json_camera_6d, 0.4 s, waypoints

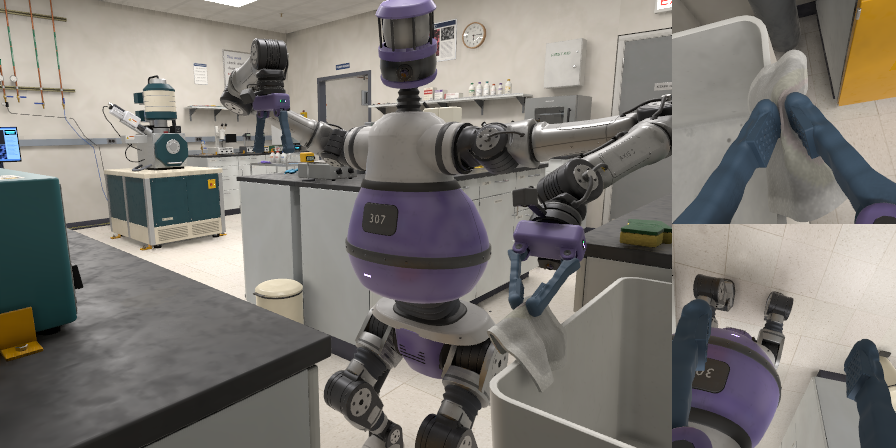R -149 -180 1096, 2 98 18, -71 -12 70, 100. L 250 103 610, -49 75 -44, -75 -10 66, 5. Camera 1130, -2 -98 -19
{"right": {"position": [-0.149, -0.180, 1.096], "rotation": [-0.708, 0.145, -0.691, -0.706, -0.116, 0.699], "gripper": 0.100}, "left": {"position": [0.250, 0.103, 0.610], "rotation": [-0.452, -0.649, -0.612, -0.747, -0.100, 0.657], "gripper": 0.005}}

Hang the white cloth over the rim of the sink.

{"right": {"position": [-0.148, -0.180, 1.096], "rotation": [-0.708, 0.145, -0.691, -0.706, -0.117, 0.699], "gripper": 0.100}, "left": {"position": [0.257, 0.126, 0.608], "rotation": [-0.534, -0.488, -0.690, -0.748, -0.107, 0.655], "gripper": 0.007}}
